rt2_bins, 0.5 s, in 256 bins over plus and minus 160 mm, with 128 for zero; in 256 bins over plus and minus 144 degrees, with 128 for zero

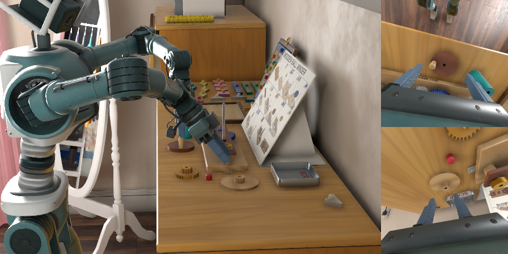R 510 -183 1112, 60 -12 -79, 18 98 -2, 44. L 405 132 1100, 0 1 -100, 0 100 1, 104. Base. Camera 333 -1754 1660, 5 96 -28, 100 -6 -1

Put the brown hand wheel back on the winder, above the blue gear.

0 127 127 119 128 126 135 153 128 128 128 128 128 128 15 128 128 128
